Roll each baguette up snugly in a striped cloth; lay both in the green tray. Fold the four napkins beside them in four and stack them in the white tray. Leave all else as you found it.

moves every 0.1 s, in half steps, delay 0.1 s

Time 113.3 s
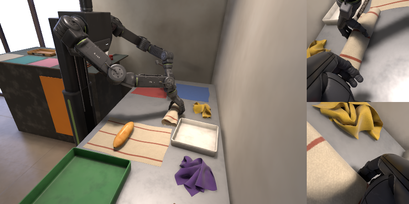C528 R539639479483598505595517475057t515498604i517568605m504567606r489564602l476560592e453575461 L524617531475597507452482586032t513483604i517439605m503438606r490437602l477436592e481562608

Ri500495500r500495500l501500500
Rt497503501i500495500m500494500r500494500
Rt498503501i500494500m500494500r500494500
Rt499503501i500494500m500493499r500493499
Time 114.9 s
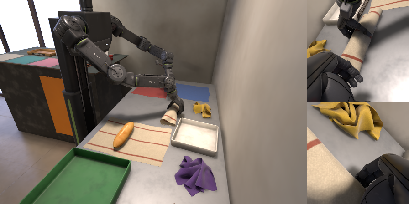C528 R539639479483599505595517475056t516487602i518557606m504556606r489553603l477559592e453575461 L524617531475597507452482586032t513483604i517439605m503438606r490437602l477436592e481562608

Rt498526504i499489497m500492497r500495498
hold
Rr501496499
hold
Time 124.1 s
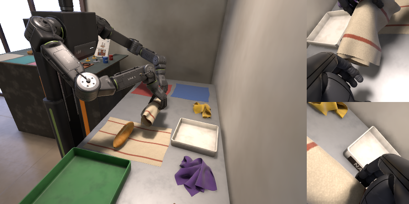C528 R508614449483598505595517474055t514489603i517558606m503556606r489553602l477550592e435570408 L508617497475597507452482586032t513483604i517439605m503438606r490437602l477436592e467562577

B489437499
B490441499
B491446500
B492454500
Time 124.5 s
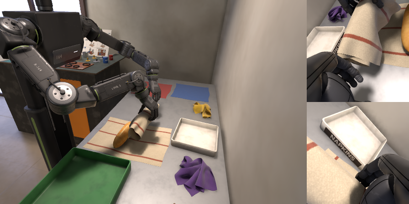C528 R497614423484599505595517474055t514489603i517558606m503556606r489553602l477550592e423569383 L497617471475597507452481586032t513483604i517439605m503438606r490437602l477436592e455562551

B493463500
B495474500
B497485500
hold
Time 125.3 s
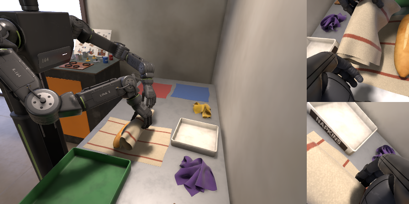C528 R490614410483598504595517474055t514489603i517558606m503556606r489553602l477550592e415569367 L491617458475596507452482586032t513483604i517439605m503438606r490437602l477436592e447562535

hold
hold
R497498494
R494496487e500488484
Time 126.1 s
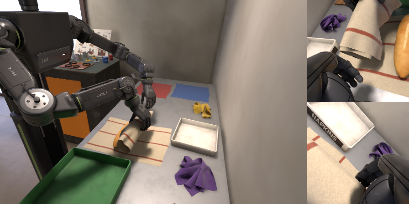C528 R489614405484599504595517474055t514489603i517558606m503556606r489553602l477550592e414567362 L490617458475597507452482586032t513483604i517439605m503438606r490437602l477436592e447562535

R470490413e474444422
R466490404e462448422
R463490397e452458428
R461490393e444468434
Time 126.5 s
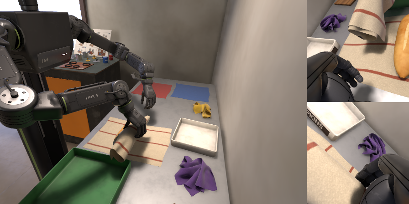C528 R484613391484599505595517474055t514489603i517558606m503556606r489552602l477550592e410559349 L490617458475597507452482586032t513483604i517439605m503438606r490437602l477436592e447562535

R461492393e440474441
R461494393e438476447
R461498393e440476453
R462500394e438482459
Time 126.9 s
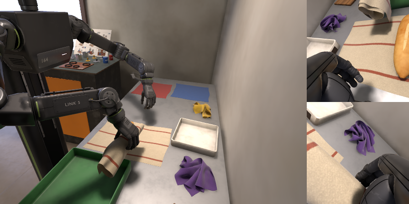C528 R478612373484599505595517474055t514489603i517558606m503556606r489552602l477550592e399554339 L490617458475597507452482586032t513483604i517439605m503438606r490437602l477436592e447562535

R462502394
R461504396
R460504395
R461504396
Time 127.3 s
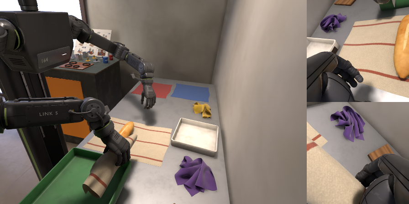C528 R472613355484599505595517474055t514489603i517558606m503556606r489552602l477550592e389550332 L490617458475597507452482586032t513483604i517439605m503438606r490437602l477436592e447562535

R464506404
R467506413
R473504428
R477502440
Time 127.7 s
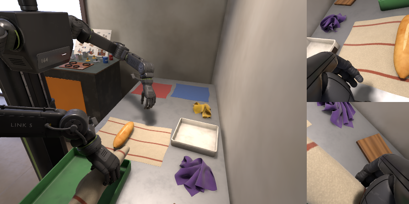C528 R466614339483598505595517474055t514489603i517558606m503556606r489552602l477550592e380547328 L490617458475597507452481586032t513483604i517439605m503438606r490437602l477436592e447562535

R481500457
R488500470
hold
hold
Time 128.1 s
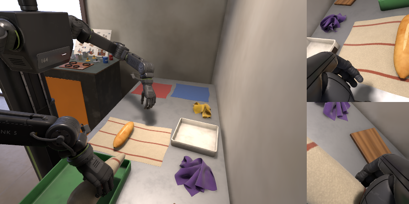C528 R463615332483598505595517474055t514490603i517558606m503556606r489553602l477550592e377546327 L490617458475597507452481586032t513483604i517439605m503438606r490437602l477436592e447562535

hold
hold
hold
hold
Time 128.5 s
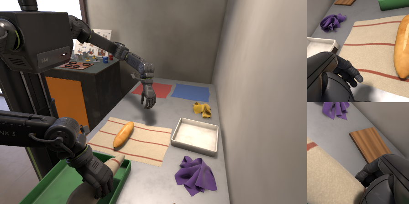C528 R463615331483598505595517474055t514489603i517558606m503556606r489553602l477550592e376545326 L490617458475597507452481586032t513483604i517439605m503438606r490437602l477436592e447562535

R498498503
R500498504
hold
hold
hold
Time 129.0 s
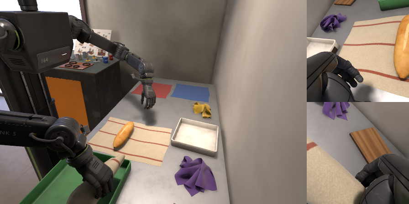C528 R463615331483598505595517474055t514489603i517558606m503556606r489553602l477550592e377546327 L490617458475597507452481586032t513483604i517439605m503438606r490437602l477436592e447562535

hold
hold
hold
hold
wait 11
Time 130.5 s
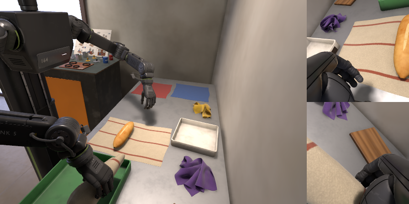C528 R464615331483598505595517474055t514489603i517558606m503556606r489553602l477550592e377546327 L490617458475597507452481586032t513483604i517439605m503438606r490437602l477436592e447562535

hold
hold
hold
hold
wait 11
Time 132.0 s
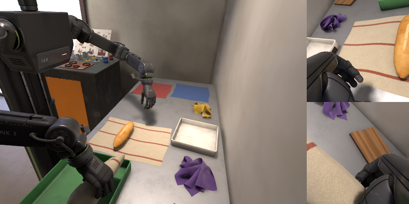C528 R464615331483598505595517474055t514490603i517558606m503556606r489553602l477550592e377546327 L490617458475597507452481586032t513483604i517439605m503438606r490437602l477436592e447562535

hold
hold
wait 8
R496504502
R496512502
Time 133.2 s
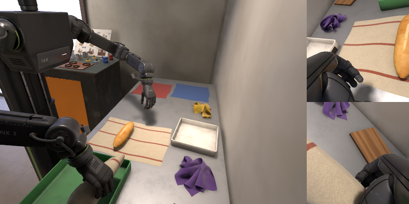C528 R464615331483598505595517474055t514489603i517558606m503556606r489553602l477550592e377546327 L490617458475597507452481586032t513483604i517439605m503438606r490437602l477436592e447562535

R496524502
R495534501
R495544501
R495548501
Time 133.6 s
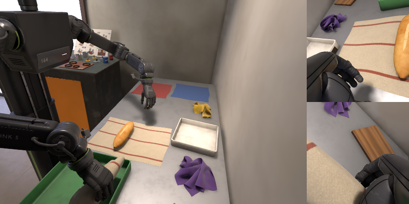C528 R463619331483598505595517474055t514490603i517558606m503556606r489553602l477550592e377547327 L490617458475597507452481586032t513483604i517439605m503438606r490437602l477436592e447562535

R494546503
R492542502
R491536504
R491530504
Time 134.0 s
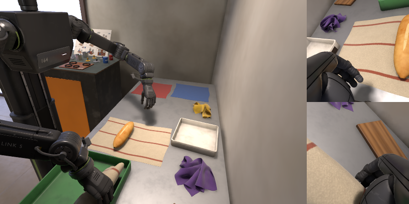C528 R462627331483598505595517474055t514489603i517558606m503556606r489553602l477550592e378550328 L490617458475597507452481586032t513483604i517439605m503438606r490437602l477436592e447562535

R488524505
R485520505
R480516507
R477516507
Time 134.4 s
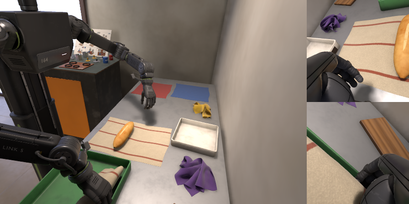C528 R460632332483599505595517474055t514489603i517558606m503556606r489553602l477550592e378552329 L490617458475597507452481586032t513483604i517439605m503438606r490437602l477436592e447562535

R477514507
R477512507
R477510507
R480510507e495496497
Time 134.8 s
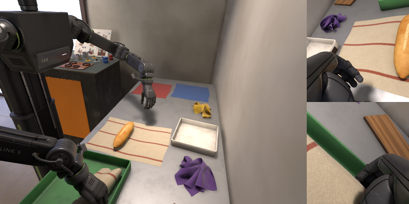C528 R457634333483599505595517474055t514489603i517558606m503556606r489553602l477550592e375553329 L490617458475597507452481586032t513483604i517439605m503438606r490437602l477436592e447562535

R480508507
R481510505
R483508506
R485508505
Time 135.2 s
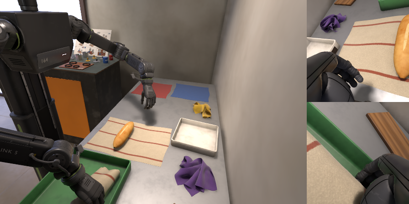C528 R454636334483599505595517474055t514489603i517558606m503556606r489553602l477550592e374552328 L490617458475597507452481586032t513483604i517439605m503438606r490437602l477436592e447562535

R490506506
R494506503
hold
hold
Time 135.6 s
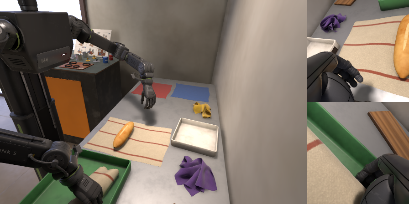C528 R453637334484599505595517474055t514489603i517558606m503556606r489553602l477550592e373552328 L490617458475597507452482586032t513483604i517439605m503438606r490437602l477436592e447562535

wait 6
Rt499520503i500495499m500499499r500504501l499506501
R496502502t499510503i500513502m500516502r500520503l497520501
Rt499501501i500526500m500530500r501528502l497531497
Rt500497499i500528496r501528499l500525495
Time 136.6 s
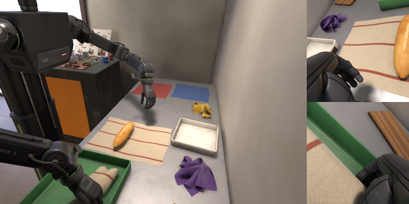C528 R452637334483598505595517474056t513493604i517562607m503561607r489560604l476558593e373552328 L490617458475597507452482586032t513483604i517439605m503438606r490437602l477436592e447562535

Rt500493498m501518497r500519497
R497498501t500496499i500507498l503508496
Rt500499500l501506497
Rl500506497
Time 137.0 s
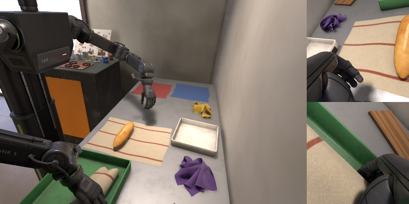C528 R452638334483598505595517474081t513489603i517587605m504589606r489589603l476582589e373552328 L490617458475597507452481586032t513483604i517439605m503438606r490437602l477436592e447562535

hold
hold
hold
R496496502
hold
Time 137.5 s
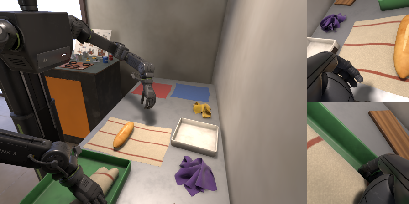C528 R452638334483598505595517474081t513489603i517589604m504590605r489590602l476588586e373552328 L490617458475597507452481586032t513483604i517439605m503438606r490437602l477436592e447562535

R494496503
R492496502
R491496504
R491496504
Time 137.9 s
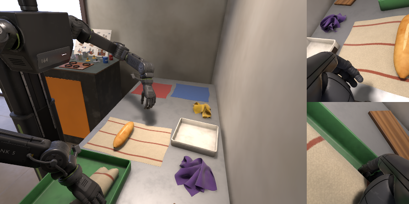C528 R451637334483598505595517474081t513489603i517589604m504590605r489590602l476588586e372552328 L490617458475597507452481586032t513483604i517439605m503438606r490437602l477436592e447562535

R491496504
R491498504
R491498504
hold
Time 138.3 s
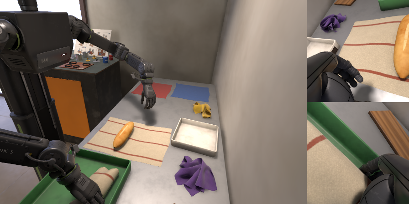C528 R450637335483599505595517474081t513489603i517589604m504590605r489590602l476588586e371551328 L490617458475597507452481586032t513483604i517439605m503438606r490437602l477436592e447562535

hold
hold
R499492502
R499482502
R499468502
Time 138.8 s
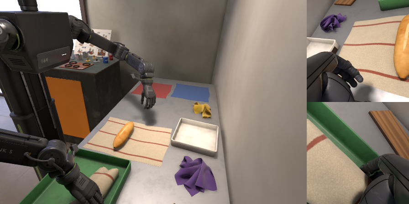C528 R450636335483598505595517474081t513489603i517589604m504590605r489590602l476588586e370551328 L490617458475597507452481586032t513483604i517439605m503438606r490437602l477436592e447562535

R497454501
R497444501
R497438501
R496438502
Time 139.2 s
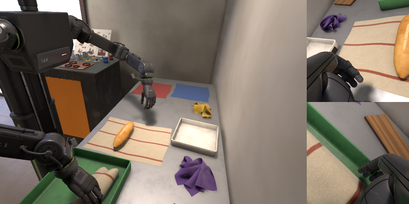C528 R450629335484599505595517474081t513489603i517589604m504590605r489590602l476588586e369548326 L490617458475597507452481586032t513483604i517439605m503438606r490437602l477436592e447562535

R496442502
R499452502
R499466502
R499480502
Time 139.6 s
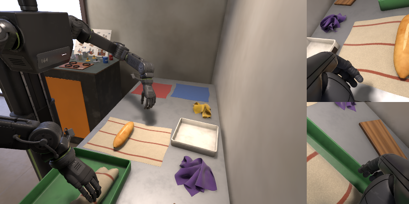C528 R449620335484599505595517474081t513489603i517589604m504590605r489590602l476588586e366544325 L490617458475597507452481586032t513483604i517439605m503438606r490437602l477436592e447562535

R499490502
hold
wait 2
R495498509500498500500t500505501i500495501m500494500r500495500l500496502 L495500501t500505500i500495500m500495500r500495500l500495500
R493498519501496498500t500511501i500489501m500489500r500489500l501492504 L487500502499500497500
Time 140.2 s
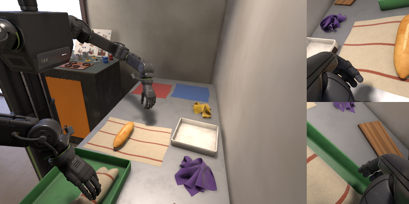C528 R449619335483598505595517474081t513489603i517589604m504590605r489590602l476588586e366543324 L490617458475597507452481586032t513483604i517439605m503438606r490437602l477436592e447562535

R489498535499492497500t500512501i500487501m500488500r500489500l500492504 L477502503
R484498551500488496500t500512500i500489500m500488500r500489500l500494503 L466504503499498495500
R475498569499484495500t499512500i500490500m500488500r500489500l500491502 L454506503498498492500
R471498585500480493500t500503500i501500500m500499500r500494500 L444508504498496492500
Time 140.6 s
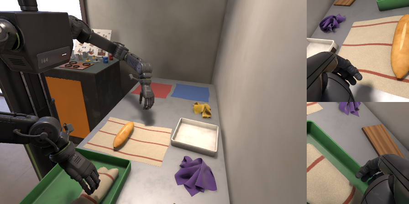C528 R448618340484599504596516478060t513503605i517574606m504576605r489577603l476579590e365542324 L487617458476597507452482586042t513488604i517434605m503433606r490433602l477431592e446562537

R468498597501476491500t500508500i500497500m500498500r500494500l500493500 L437510505497496489500
R466498605502476492500t500503500i500497500m500496500r500497500 L432512504497496489500
R466498610502474492500t500503500i500497500r500497500l500498500 L430512505497498489500
R464500611502474492500m499500500 L429510502497498489500
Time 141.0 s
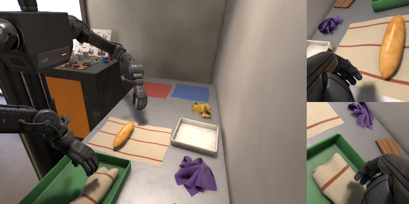C528 R444618354489599502599511490046t513511605i517569606m504570605r489568603l477569591e363543324 L478619458482598505449487585042t513488604i517434605m503433606r490433602l477431592e441563542

R466502610502474492500t500508499i500496499m500499499e508520507 L431512503497498489500
R467506608502474492500t500501500i500498500m500499500e514524508 L431514503497496489500
R468514606502472492500t500504500i500497500m500497500 L431520503497496489500
R469522605501470491500t500496500i500501500m500499500 L431524503496496491500
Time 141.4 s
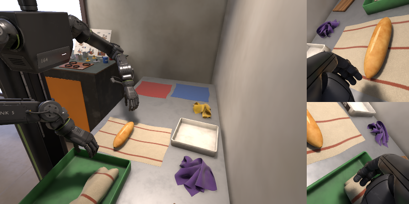C528 R438619372493600501600507505039t513516604i518566605m504568605r489567603l477569591e363546326 L467621459489599503447491584042t513488604i517434605m503433606r490433602l477431592e435565547

R471532601500468493500t500497500 L433530503496496491500
R473540598500468493500i500501500 L435534504496496491500
R475548594501468494500 L438536503496498491500
R476550588502470492500 L441536502496498491500
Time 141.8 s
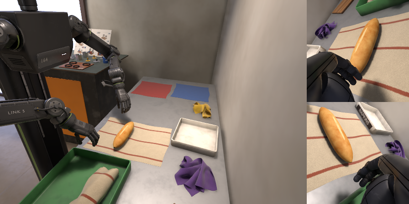C528 R434624390497600500597503523042t513513604i518567605m504567605r489567603l477569591e366555329 L456626459495600501444496583042t513488604i517434605m503433606r490433602l477431592e428568550

R480544577501474494500 L448534502496498491500
R483538564501478494500 L455530501497498494500
R486528547500484496500 L467522501499498495500
R491520532499488497500 L476514502498498496500
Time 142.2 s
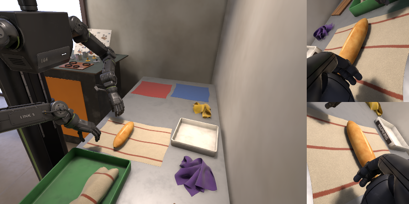C528 R430631403501600501593499538042t513512604i518567605m504567605r489567603l477569591e369564334 L447632459500600499443501582042t513488604i517434605m503433606r490433602l477431592e421572551

R494510518
hold
R498500503
hold
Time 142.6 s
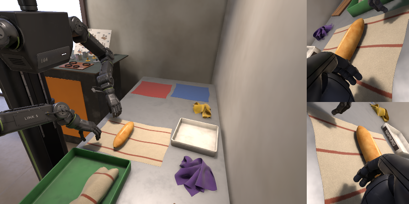C528 R429634407502600501590498543042t513512604i518567605m504567605r489567603l477569591e370567336 L445634459501600498442503582042t513488604i517434605m503433606r490433602l477431592e418573552

hold
hold
hold
R498500499
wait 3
R498504499 L498504499
R497510498 L498510499
R496518500 L497520501
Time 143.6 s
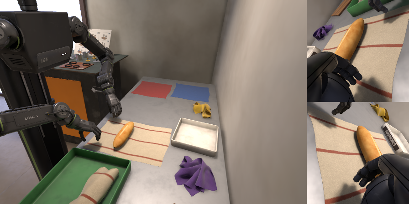C528 R429634407502600501590498543042t513512604i518567605m504567605r489567603l477569591e370567336 L445634459501600498442502582042t513488604i517434605m503433606r490433602l477431592e418573552

R495526501 L497528501
R495528501 L497532501
R496528500 L497530501
R496524500 L497526501
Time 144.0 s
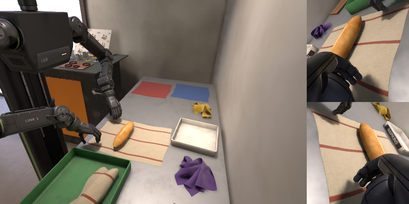C528 R429638407502600501590498543042t513512604i518567605m504567605r489567603l477569591e369568337 L445638459501600498442502582042t513488604i517434605m503433606r490433602l477431592e417575551

R497520501 L498518499
R497514501 L499514502
L499508502
R498504499
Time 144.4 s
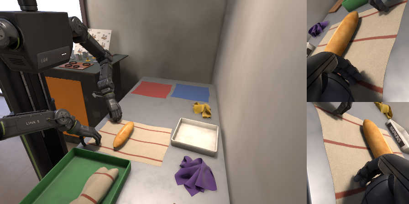C528 R429642407502600501590498543042t513512604i518567605m504567605r489567603l477569591e369570338 L445642459501600498442503582042t513488604i517434605m503433606r490433602l477431592e417576550

hold
hold
R500504500t500503500i500497500m500498500r500497500l500496500 L500504500t500497500i500503500m500503500r500502500l500503500
R502504501t500505500i500495500m500496500r500495500l500494500 L501504498t500494500i500505500m500506500r500505500l500505500
R503502502i500495500m500496500r500494500l500494500 L502504497i500505500l500505500
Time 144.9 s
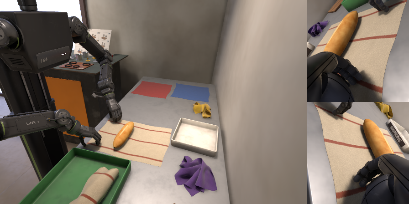C528 R429642407502600501590498543041t512512604i518566605m504566605r489567603l477568591e369570338 L444642459501600498442502582041t513488604i517434605m503434606r490433602l477432592e417576549

R506502501i500494500m500496500r500494500l500494500 L503504495i500505500m500506500r500504500l500505500
R506502501t501504500i500494500m500496500r500494500l500494500 L503504495t500496500i500505500m500506500r500504500l500505500
R506502501t500504500i500494500m500496500r500494500l500495500 L503504495t500496500i500505500m500506500r500504500l500505500
R505502503t500504500i500494500m500496500r500494500l500495500 L503504495i500505500m500506499r500504500l500505500
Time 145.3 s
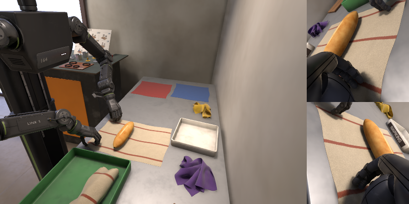C528 R429642407502600500590498543032t512516604i518558606m504561605r489559603l477560591e370570338 L445642458501600498442502582030t512483604i517441605m503441606r490439602l476439592e417576549

R507502504t500505500i500494500m500496500r500494500l500495500 L505504496t501496500i500505500m500506499r500504500l500505500
Rt500505500i500494500m500496500r500494499l500495500 L505504496t501496500i500505500m500505500r500504500l501505500
R505502503t501505500i500494499m500496500r500494499l500495500 L503504495t501496500i500505500m500504500r500504500l501505500
R505502503t501505500i500494499m500496500r500494500l500495500 L503504495t500496500i500505500m500505500r500504500l500505500
